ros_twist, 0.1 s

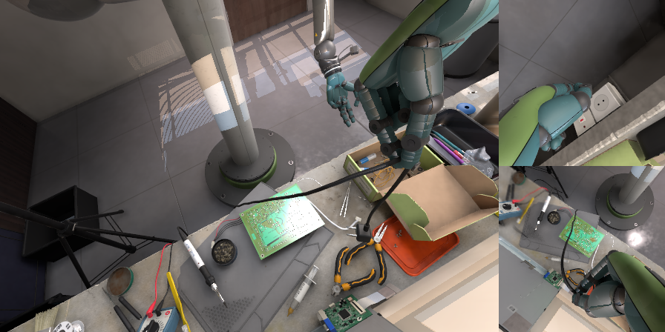R 642 -172 941, 59 -45 -68, -74 5 -67, 0, tips 16 42 124, 17 51 126, 7 45 63, -10 43 56, -22 42 51. L 421 236 554, 90 -43 6, -6 2 100, 30, tips 49 -86 79, 24 -129 112, 4 -133 118, -9 -31 78, -18 -33 72. Camera 651 -344 1150, -48 25 -84, 68 71 -18

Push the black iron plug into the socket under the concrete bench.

right_twist: {linear: {x: 0.000, y: 0.000, z: 0.000}, angular: {x: 0.00, y: 0.00, z: 0.00}}
right_gripper: {position: 0.000}
right_thumb: {thumb_x: 0.000, thumb_y: 0.000, thumb_z: 0.000}
right_index: {index_x: 0.000, index_y: 0.000, index_z: 0.000}
right_middle: {middle_x: 0.000, middle_y: 0.000, middle_z: 0.000}
right_ring: {ring_x: 0.000, ring_y: 0.000, ring_z: 0.000}
right_little: {little_x: 0.000, little_y: 0.000, little_z: 0.000}
left_twist: {linear: {x: 0.000, y: 0.000, z: 0.000}, angular: {x: 0.00, y: 0.00, z: 0.00}}
left_gripper: {position: 0.030}
left_thumb: {thumb_x: 0.000, thumb_y: 0.000, thumb_z: 0.000}
left_index: {index_x: 0.000, index_y: 0.000, index_z: 0.000}
left_middle: {middle_x: 0.000, middle_y: 0.000, middle_z: 0.000}
left_ring: {ring_x: 0.000, ring_y: 0.000, ring_z: 0.000}
left_little: {little_x: 0.000, little_y: 0.000, little_z: 0.000}
